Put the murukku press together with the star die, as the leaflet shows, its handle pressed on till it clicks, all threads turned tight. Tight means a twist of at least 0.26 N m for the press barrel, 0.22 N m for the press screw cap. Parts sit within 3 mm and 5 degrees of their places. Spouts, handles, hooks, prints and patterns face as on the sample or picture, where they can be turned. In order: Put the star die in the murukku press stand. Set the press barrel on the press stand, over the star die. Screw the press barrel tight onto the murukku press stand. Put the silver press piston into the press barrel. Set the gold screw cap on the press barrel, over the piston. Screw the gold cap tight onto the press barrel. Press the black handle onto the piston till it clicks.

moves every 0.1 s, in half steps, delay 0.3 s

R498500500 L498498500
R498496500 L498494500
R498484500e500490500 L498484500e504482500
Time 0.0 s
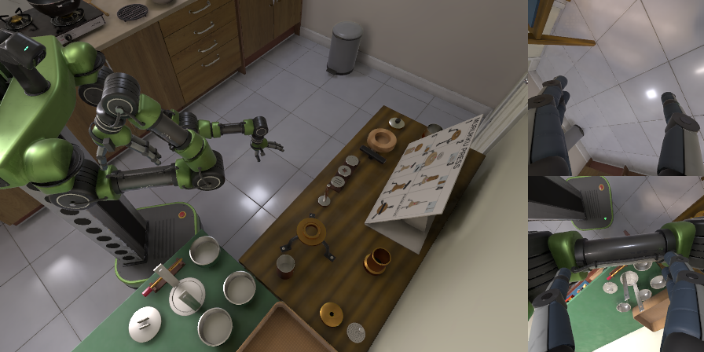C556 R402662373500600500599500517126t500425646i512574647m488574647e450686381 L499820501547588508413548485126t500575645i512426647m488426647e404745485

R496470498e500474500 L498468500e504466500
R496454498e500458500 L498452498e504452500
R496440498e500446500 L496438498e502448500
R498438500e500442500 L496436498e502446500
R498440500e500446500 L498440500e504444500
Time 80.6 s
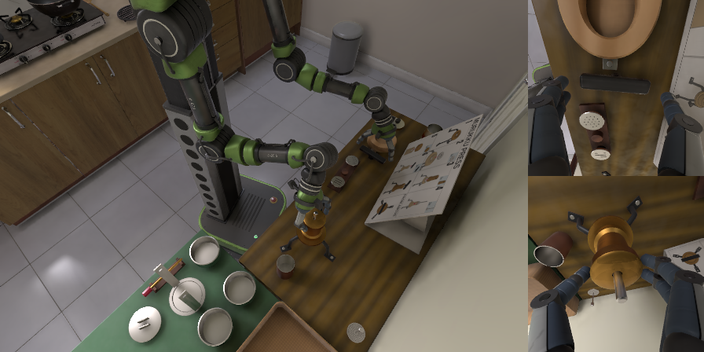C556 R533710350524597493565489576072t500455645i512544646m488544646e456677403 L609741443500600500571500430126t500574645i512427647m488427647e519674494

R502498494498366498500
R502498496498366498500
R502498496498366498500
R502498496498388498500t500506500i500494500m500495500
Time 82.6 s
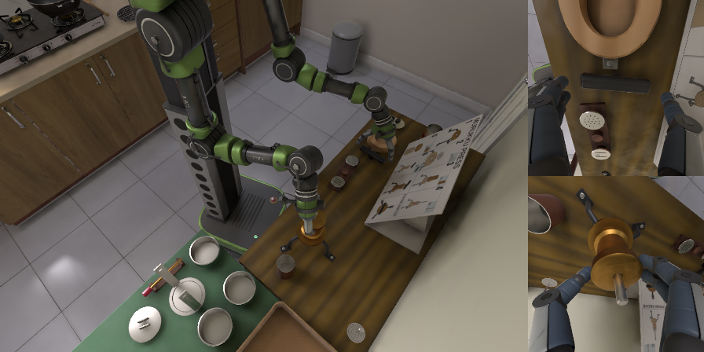C556 R532710350524597503527490596062t500460645i512538646m488541646e450677405 L608741443500600500571500430126t500574645i512427647m488427647e519674494

hold
R498500500500500500500
hold
hold
hold
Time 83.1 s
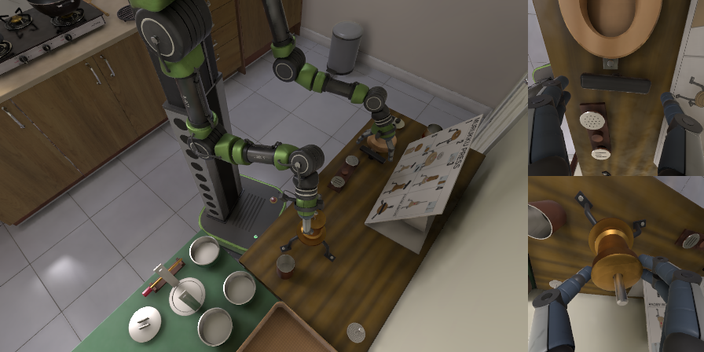C556 R532710350524597503527490596062t500460645i512538646m488541646e450677405 L608741443500600500571500430126t500574645i512427647m488427647e519674494

R498498500500500500500
hold
hold
hold
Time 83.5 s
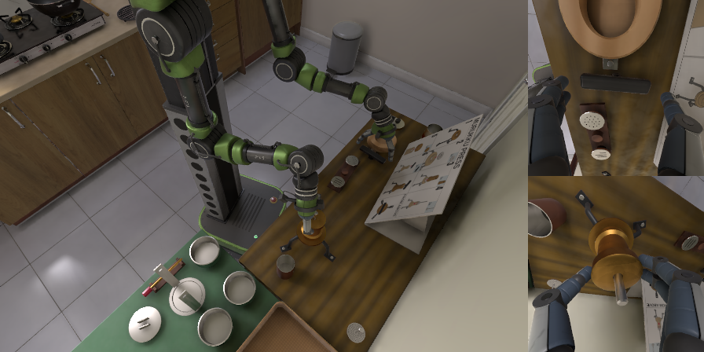C556 R532710350524597504525490596062t500460645i512538646m488541646e450677406 L609741443500600500571500430126t500574645i512427647m488427647e519674494

Rt500517497i500489499 L498502502
R500498500500510500500t500508499i500495500m500493500 L498518502
R502498500502516500500t500499500i500500501m500501500 L500534502
R504498500502516500500t500498500i500501500m500501500 L500540500
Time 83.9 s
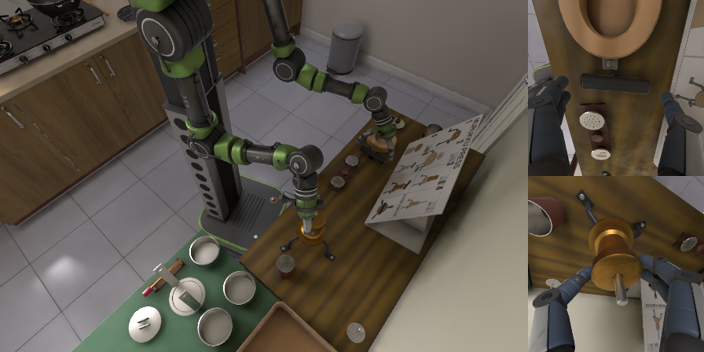C556 R532710350524597504524490597062t500460645i512538646m488541646e450677406 L609741443500600500571500430126t500574645i512427647m488427647e519674494

R504496500t500497500i500502500m500502500 L500538502500502500500t500495500i500504500m500504500
R502484500t500497500i500503499m500503500 L498524502t500494500i500505500m500505500
R500466502t500493500i500507500m500506500 L498512502t500495500i500505500m500505500
R498440502t500494500i500507500m500504500 L498502500t500495500i500505500m500505500
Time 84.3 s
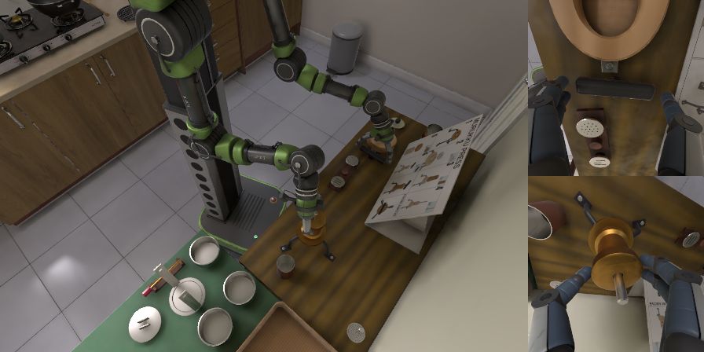C556 R533710350524597503530489595067t500458645i512541646m488543647e451677405 L609747443500600500571500429126t500573645i512429647m488428647e521673494

R496424502i500505500 Lt500495500i500505500m500505500
R498422502i500501500 Lt500498500i500501500m500501500
R498436502 Lt500492503i500505502m500505502
R498458502 Lt500484504i500511503m500511503
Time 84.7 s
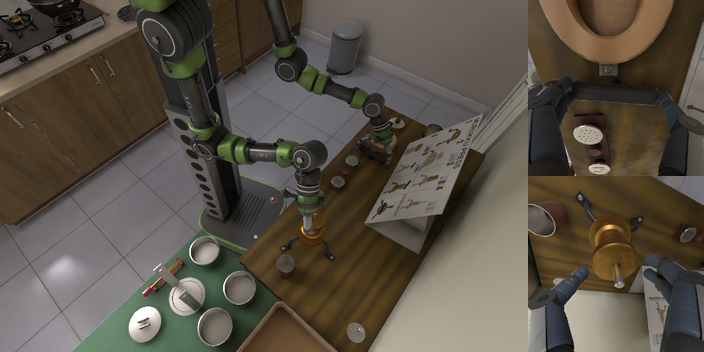C556 R533702350525597503531489594079t500452645i512548646m488547647e454677404 L609749443500600500571500429117t500567645i512434646m488434646e521673494

Lt500479503i500516503m500516503
Lt500481503i500516503m500516503
Li500517503m500517503
hold
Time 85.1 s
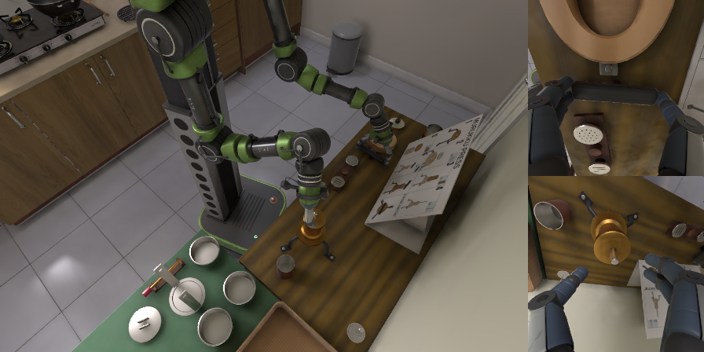C556 R533693350524597503531489594079t500451645i512548646m488547647e457677402 L609749443500600500571500429114t500565646i512434647m488434647e521673494

hold
R476492499500502502500 L494476494500504500500
R450482497498504504500 L485450483500510500500
R416470495498508508500 L467418458500524498500
R391462494497510512500 L446402433500538500500
R381460493497512512500 L429396414500548500500
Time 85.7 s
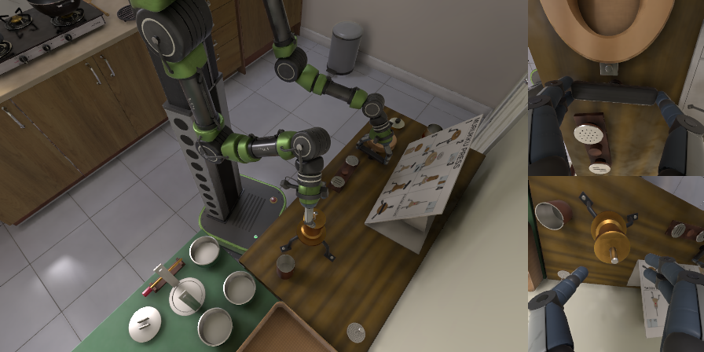C556 R530692350523597503532490594079t500451645i512548646m488547647e456677402 L608746442500600500569500428114t500564646i512434647m488434647e520673494

R383460495497510512500 L420396403500550500500
R404468496499510510500 L416402397498550500500
R428474498499508510500 L413406393498550502500
R458484499 L411412391500550502500
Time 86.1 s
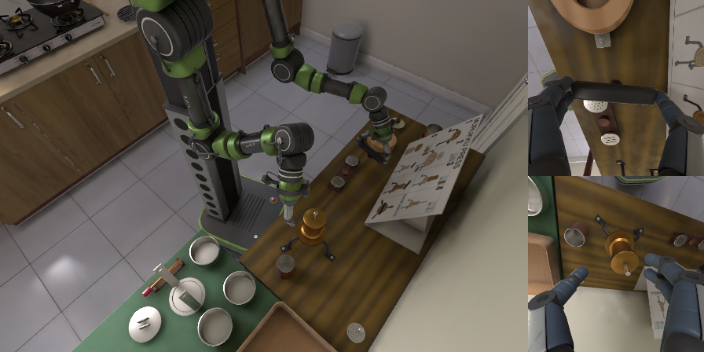C556 R514687349518598500538493592079t500451645i512548646m488547647e449677406 L599731432500600500553500415114t500564646i512434647m488434647e517674492

R480492499 L411414389500548502500
R492498500 L409418387500548502500
L407420385498548502500
L403426386498548502500
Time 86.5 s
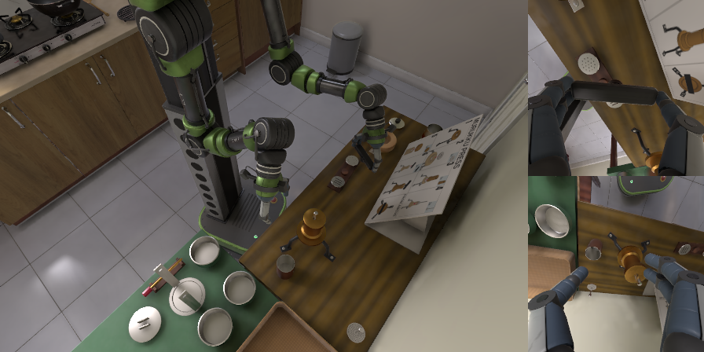C556 R502683348514599498542496591079t500451645i512548646m488547647e447677408 L585716413501600500525500403114t500564646i512434647m488434647e517673486

L403428386498548500500
L401432386500548500500
L401436384500550500500
L399442382500552502500
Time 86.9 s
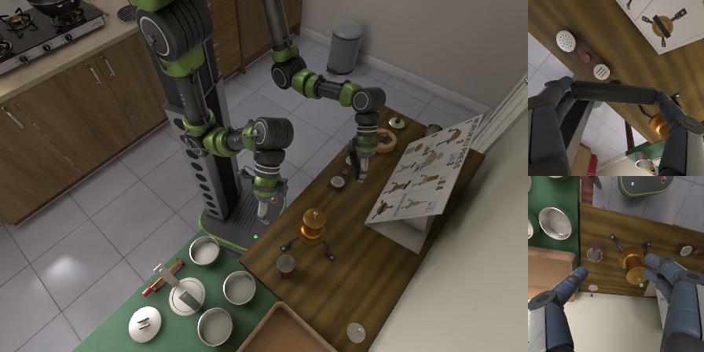C556 R502683348513599498542496591079t500451645i512548646m488547647e447677408 L569703393500600500497500400114t500564646i512434647m488434647e519669475

L399450382498554502500
L399462382498556502500
L401476388498556502500
L416490407498550500500
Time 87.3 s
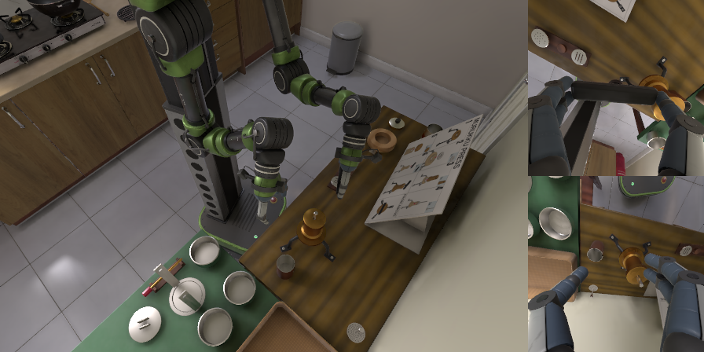C556 R502683348513599498542496591079t500451645i512548646m488547647e447677408 L552692373500600501468501405114t500564646i512434647m488434647e519662460

L434502430498540500500
L462506460498526500500
hold
hold
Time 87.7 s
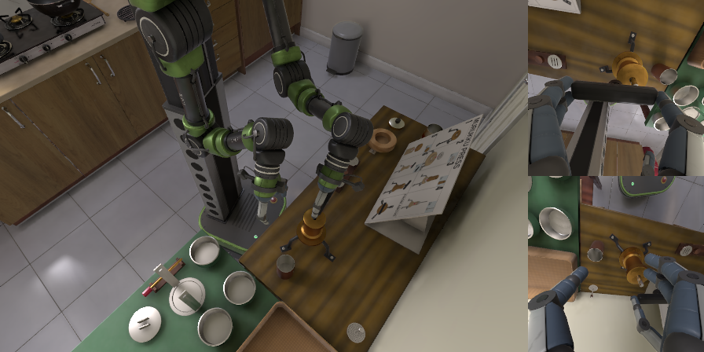C556 R501683348513599499542496591079t500451645i512548646m488547647e447677408 L537689354500600501440500420114t500564646i512434647m488434647e518652446

L498498504
hold
hold
L498512504t500471502i500526503m500526503
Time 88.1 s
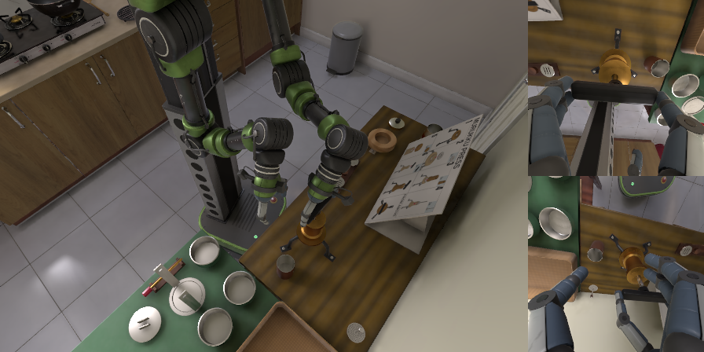C556 R502683348513599499542496591079t500451645i512548646m488547647e447677408 L533690350500600500433500426114t500564646i512434647m488434647e517651444

L498524504t500463501i500533503m500533503
L498532506t500462500i500534502
L498532504t500462500m500534502
L498528504i500535502m500535502
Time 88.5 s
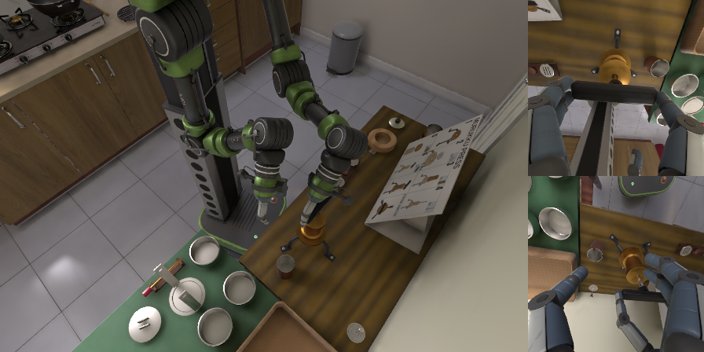C556 R501683348513599499542496591079t500451645i512548646m488547647e447677408 L533691350500600500433500426113t500564646i512434647m488434647e517651444

L498524504
L498520504
L498526504
hold
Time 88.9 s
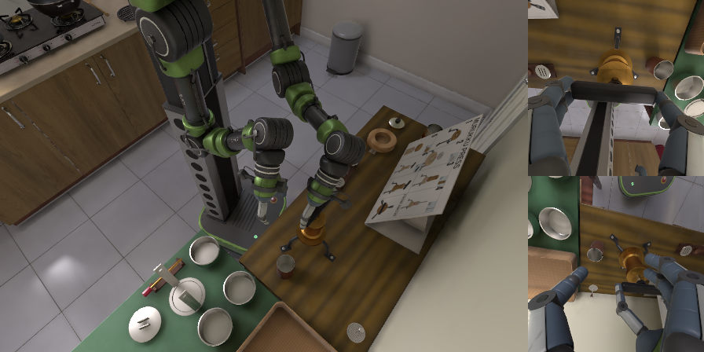C556 R502683348513599499542496591079t500451645i512548646m488547647e447677408 L533696350500600500433500425113t500563646i512434647m488434647e517652445

Lt500461500i500533503m500533503
hold
hold
L500532506
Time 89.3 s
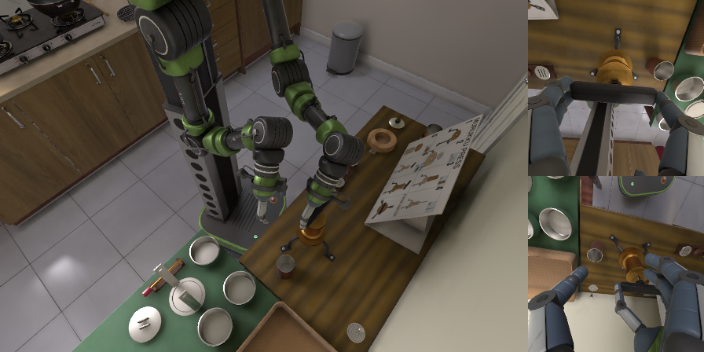C556 R501683348513599498542496591079t500451645i512548646m488547647e447677408 L533696350501600499433500425113t500563646i512433646m488433646e517651444

L500538506
L500540506
hold
hold
hold
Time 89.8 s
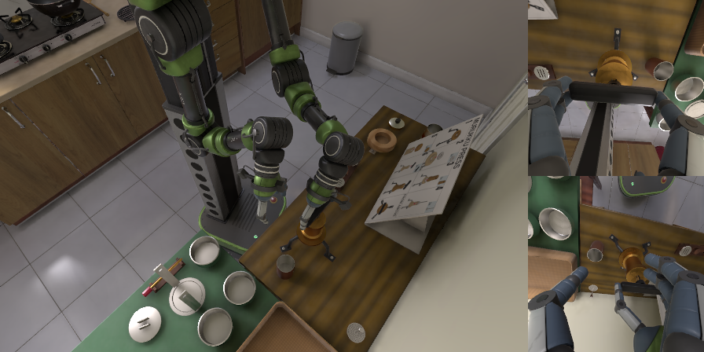C556 R501683349513599498542496591079t500451645i512548646m488547647e447677408 L533697350501600499433500425113t500562646i512432646m488432646e517651444

L500524508t500465501i500532504m500532504
L500508508t500469501i500530504m500530504
L500496506t500471502i500528504m500528504
L500484506t500473502i500526504m500526504
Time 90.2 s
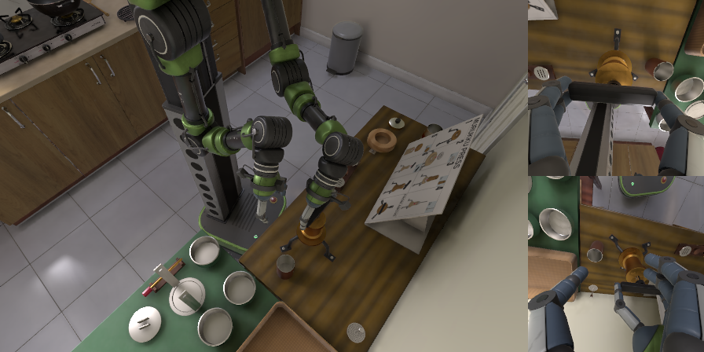C556 R501683349513599498542496591079t500451645i512548646m488547647e447677408 L533696350501600499433500425113t500561646i512432646m488432646e517651444

L500482506t500474503i500525504m500525504
Lt500475502i500523503m500523503
hold
Lt500475502i500521503m500521503
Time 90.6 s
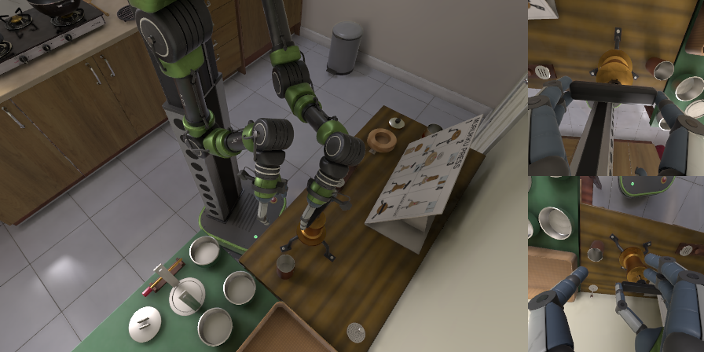C556 R502683347513599499542496591079t500451645i512548646m488547647e447677408 L533695350500600500433500425113t500563646i512433646m488433646e517652444

hold
Lt500476502
hold
hold
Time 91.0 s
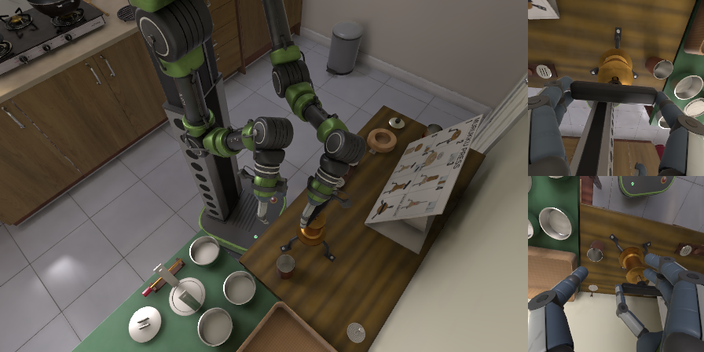C556 R501683348513599498542496591079t500451645i512548646m488547647e447677408 L533694350500600500433500426113t500563646i512433646m488433646e517652445

L498496504
hold
L498500504
L498508504
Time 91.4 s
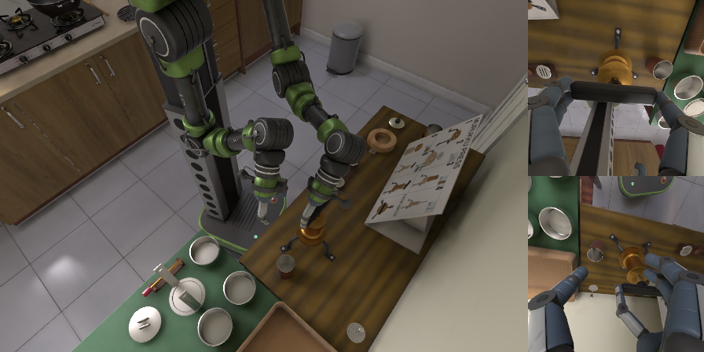C556 R502683348513599499542496591079t500451645i512548646m488547647e447677408 L533694350500600500433500425113t500563645i512433646m488433646e517652445

L498510504t500488502i500510502m500510502
Lt500499500i500500501m500500501
L498500502t500501500i500499500m500499500
L498498502t500503500i500498500m500498500
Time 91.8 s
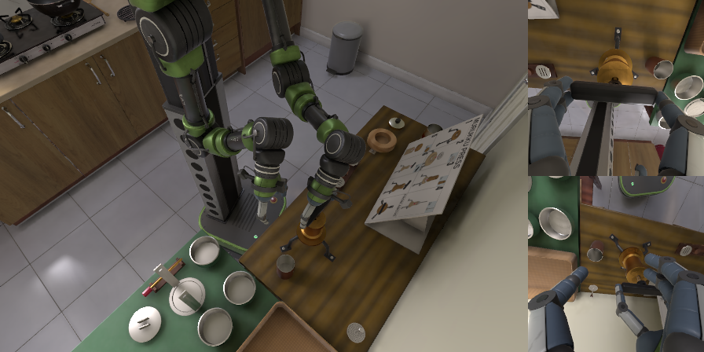C556 R501683348513599499542496591079t500451645i512548646m488547647e447677408 L533696350500600500433500425114t500564645i512433646m488433646e517652445

L498490502t500504500i500497500m500497500
L498474504t500509500i500494500m500494500
L497452512t500508500i500496500m500496500
L493428524
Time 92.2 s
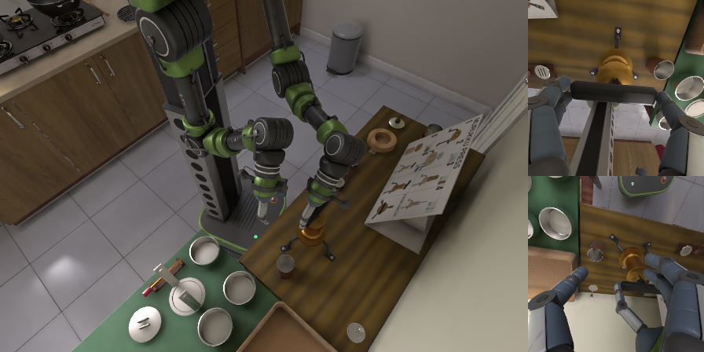C556 R502683348513599499542496591079t500451645i512548646m488547647e447677408 L533696350500600500433500426121t500567645i512430646m488430646e517652445

L491416545
L486412565m500501501
L482424573i500501501
L484440565
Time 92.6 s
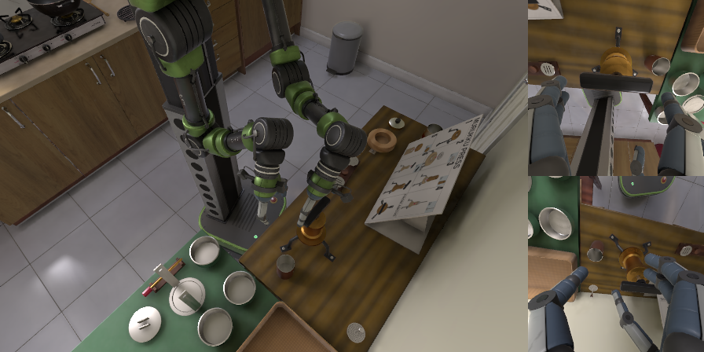C556 R502683348513599499542496591079t500451645i512548646m488547647e447677408 L532685353500600499433499426126t500575645i512425646m488425646e517653446

L487460547
hold
L497492512
hold
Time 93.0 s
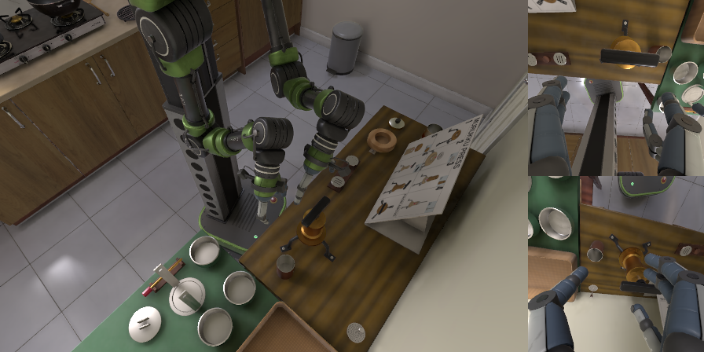C556 R501683348513599499542496591079t500451645i512548646m488547647e447677408 L530674364500600499433499425126t500575645i512426647m488426647e516657450

hold
hold
hold
hold
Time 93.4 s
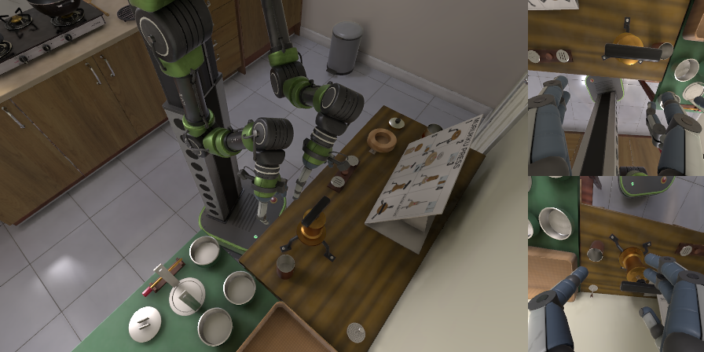C556 R502683348513599499542496591079t500451645i512548646m488547647e447677408 L530673365500600500433500426126t500575645i512426647m488426647e516657451

hold
hold
hold
hold
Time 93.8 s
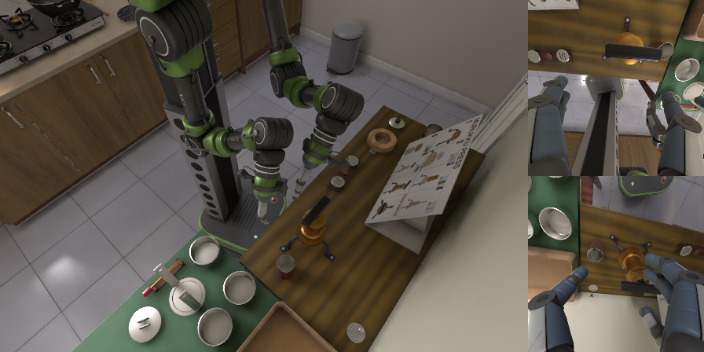C556 R501683348513599499542496591079t500451645i512548646m488547647e447677408 L530673365500600500433500426126t500575645i512426647m488426647e516657451

hold
hold
hold
hold
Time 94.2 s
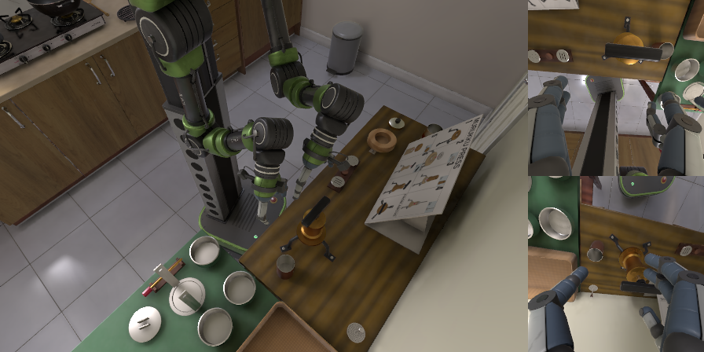C556 R502683348513599499542496591079t500451645i512548646m488547647e447677408 L530673365500600500433500426126t500575645i512426647m488426647e516657451

done
